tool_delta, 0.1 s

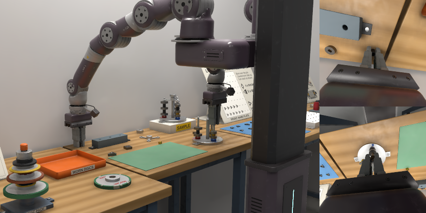R 217 354 1663, -1 100 0, -71 0 -71, 13. L -312 433 1614, -1 100 0, -71 0 -70, 13. Base. Camera 446, 0 17 98, 100 0 0

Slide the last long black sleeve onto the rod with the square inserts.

R500500517500500500487 L500500500500500500487 B500500500
